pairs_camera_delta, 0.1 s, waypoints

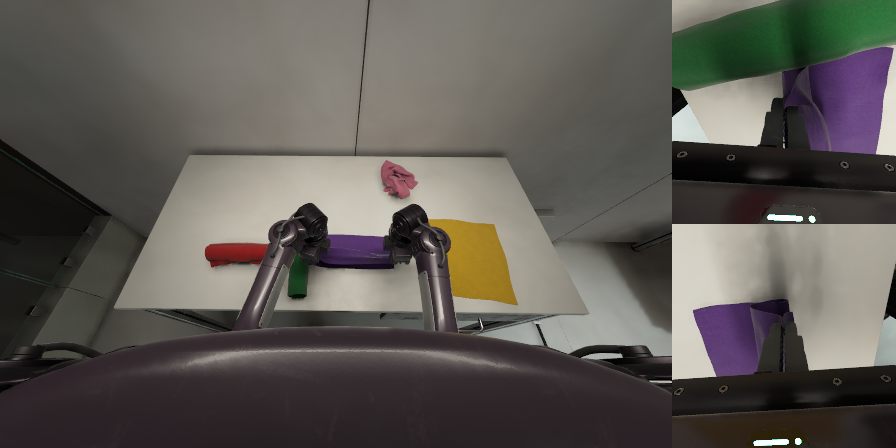R 182 110 741, 0 57 82, -4 82 -57, 2. L -63 109 748, 0 57 82, 30 -78 55, 2. Base. Head 0 58. Camera 1642, 0 -53 -85

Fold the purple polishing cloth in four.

R: position x=-4 y=+11 z=-17 rotation rx=-1.4 ry=-0.3 rz=-0.2 grip=+1 | L: position x=-5 y=+10 z=-15 rotation rx=-1.3 ry=-0.1 rz=-0.2 grip=-2 | base forward=+0 left=+0 turn_left=+0.0 | head pan=+0.0 tilt=-0.9
